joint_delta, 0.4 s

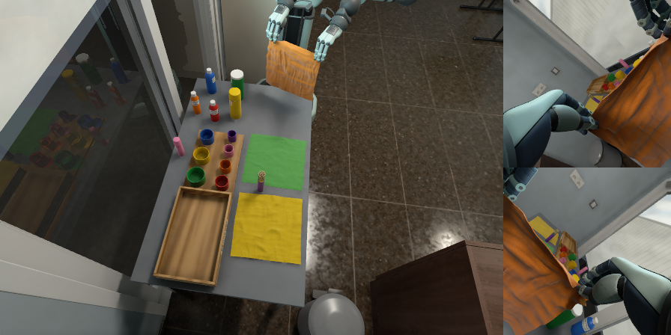R joints 150 -8 53 117 69 3 43, 493 -57 267, 32 -12 -94, 88 -33 35, 0, tips 13 37 103, 17 49 106, 3 47 104, -11 42 102. L joints 100 49 100 112 56 21 -58, 563 114 263, 30 -17 -94, -84 41 -34, 0, tips 12 -34 106, 16 -44 106, 2 -43 108, -10 -38 103. Torso joints 726. Base. Camera 1486 20 971, -49 -8 -87, -18 98 1

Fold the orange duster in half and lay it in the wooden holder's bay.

R498499498496499500497500t502514494i499486495m500496498r500501500 L499501500497498498497501t503473490i501516494m502510495r500500500 B518534490
